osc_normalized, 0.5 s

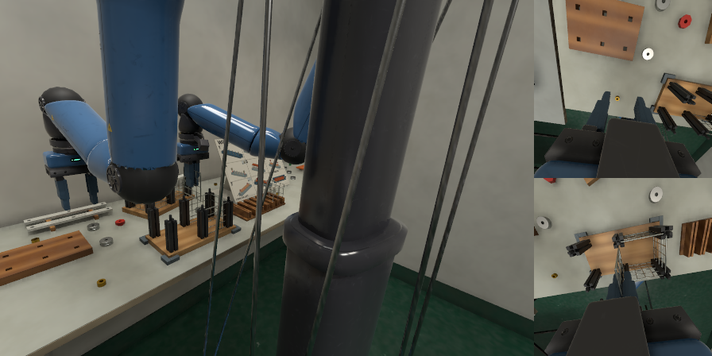R 406 52 188, 0 0 -100, 25 -97 0, 6. L 390 331 182, 0 0 -100, 26 -97 0, 45. Base. Camera -306 280 439, 77 -56 -30, -57 -82 7

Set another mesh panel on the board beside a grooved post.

[-0.002, -0.003, -0.133, 0.000, 0.000, 0.000, 1.00, 0.000, 0.000, 0.000, 0.000, 0.000, 0.000, 0.05, 0.000, 0.000, 0.000]
